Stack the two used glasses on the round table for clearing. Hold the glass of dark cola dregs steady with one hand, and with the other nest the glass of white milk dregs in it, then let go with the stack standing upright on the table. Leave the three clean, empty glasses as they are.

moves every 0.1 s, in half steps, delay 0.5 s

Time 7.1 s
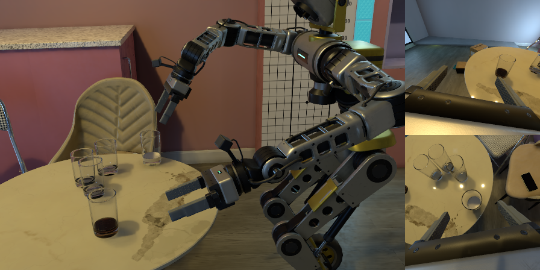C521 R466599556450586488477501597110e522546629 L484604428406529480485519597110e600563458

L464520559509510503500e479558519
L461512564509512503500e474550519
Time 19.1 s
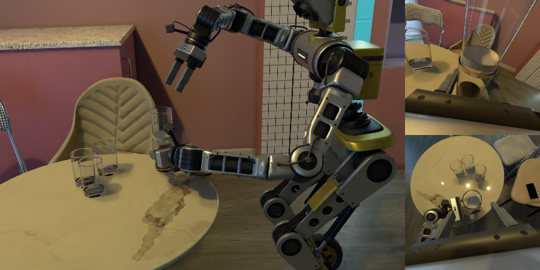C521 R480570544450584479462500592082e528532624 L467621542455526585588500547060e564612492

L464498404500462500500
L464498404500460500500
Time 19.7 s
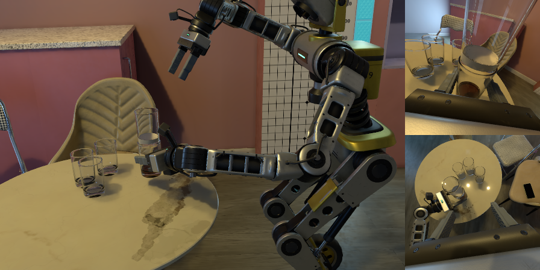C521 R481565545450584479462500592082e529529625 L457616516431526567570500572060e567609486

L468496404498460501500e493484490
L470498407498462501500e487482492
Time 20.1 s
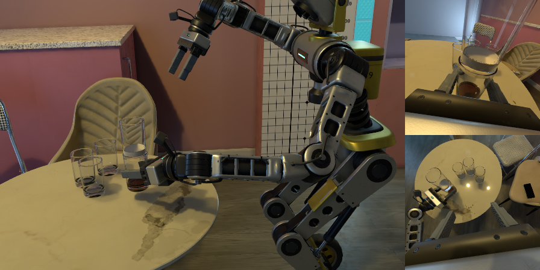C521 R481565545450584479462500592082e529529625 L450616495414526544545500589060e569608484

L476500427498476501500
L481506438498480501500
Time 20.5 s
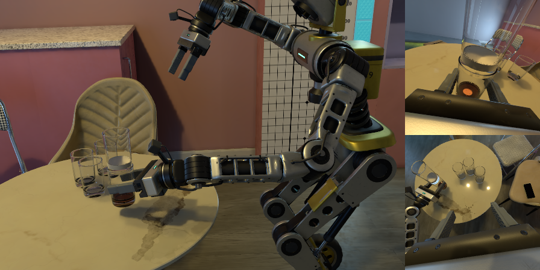C521 R481565545450584479462500592082e529529625 L444616478406526521522500598060e567605483

L492524477
L496524486500498500500
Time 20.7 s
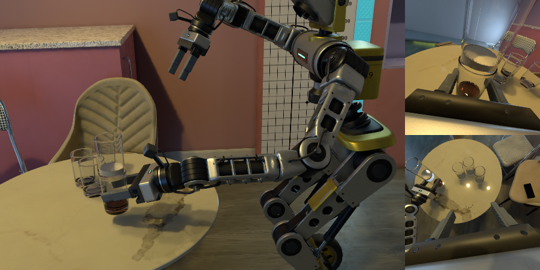C521 R481565545450584479462500592082e529529625 L441617467404526510510500600060e563603483

L497520495
hold
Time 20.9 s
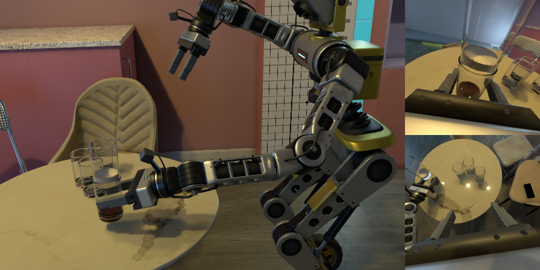C521 R481565545450584479462500592082e529529625 L439618462403526504504500600060e560602485

hold
L500500500500500500533
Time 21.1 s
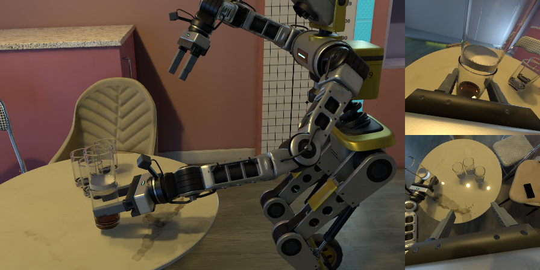C521 R481565545450584479462500592082e529529625 L439621459403526502502500600060e558601487

hold
hold
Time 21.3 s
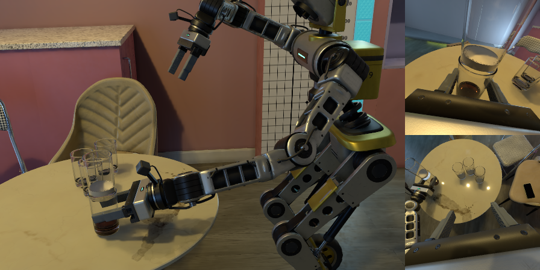C521 R481565545450584479462500592082e529529625 L438623458403526501501500600060e556601488

hold
L503502501
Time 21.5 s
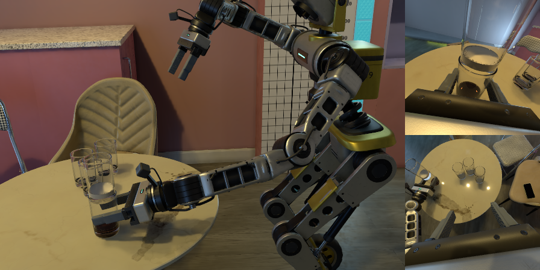C521 R481565545450584479462500592082e529529625 L438624458403526501501500600060e556601488

L514502500
L532502498
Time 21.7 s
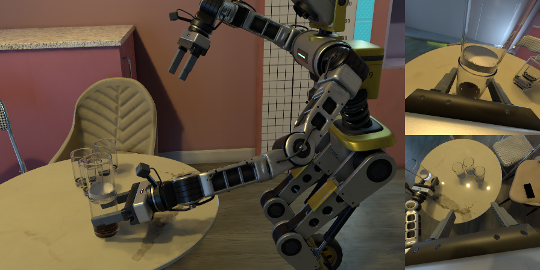C521 R481565545450584479462500592082e529529625 L438623458403525501501500600093e556601488

L555500497
L573494498
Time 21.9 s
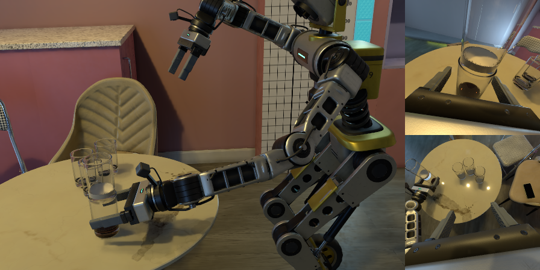C521 R481565545450584479462500592082e529529625 L438623458403526501501500600093e556601488

L581488500e599504447
L581484500e596488447
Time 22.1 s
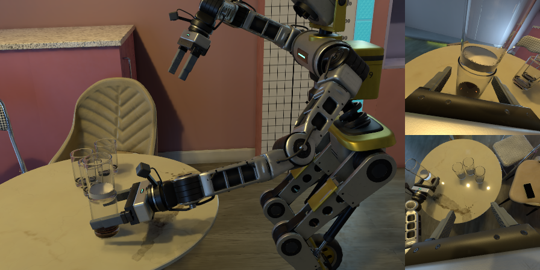C521 R481565545450584479462500592082e529529625 L439624458403526501501500600093e557602488

L574480500e585480454
L564476499
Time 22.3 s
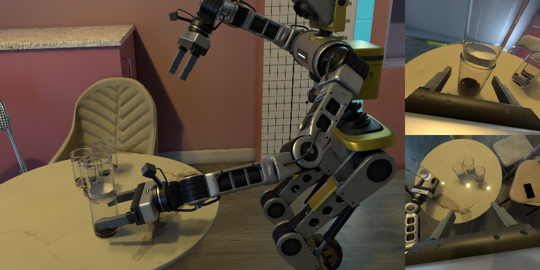C521 R481565545450584479461500592082e529529625 L445624458403526501501500600093e565605484

L552474499
L543476500
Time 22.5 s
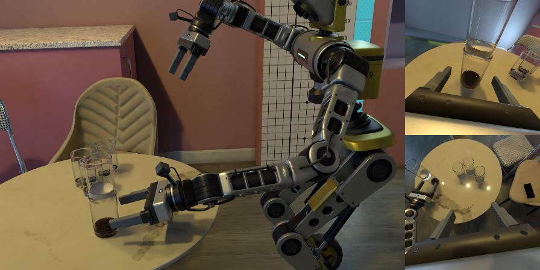C521 R481565545450584479461500592082e529529625 L453623458403526501501500600093e575606479

L526484500
L510494501
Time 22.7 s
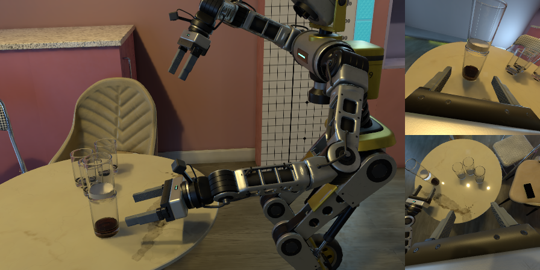C521 R481565545450584479461500592082e529530625 L461621458403526501501500600093e585603474

hold
hold
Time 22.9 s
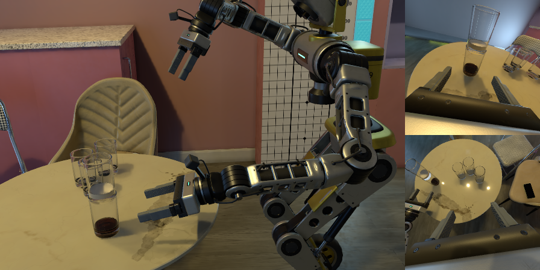C521 R481565545450584479461500592082e529530625 L467618458403526501501500600093e591600470

hold
hold
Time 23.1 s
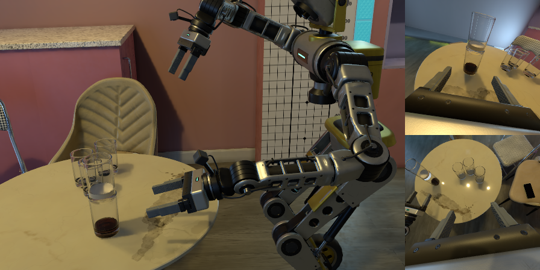C521 R481565545450584479461500592082e529530625 L470616458403526501501500600093e594599469

hold
hold
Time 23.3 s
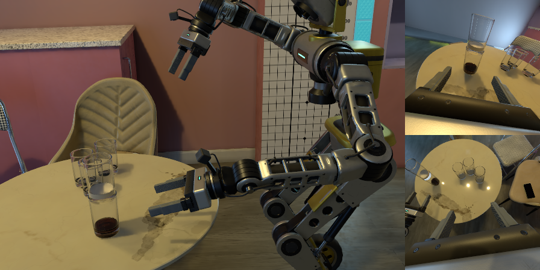C521 R481565545450584479462500592082e529530625 L471616458403526501501500600093e595598468

hold
hold
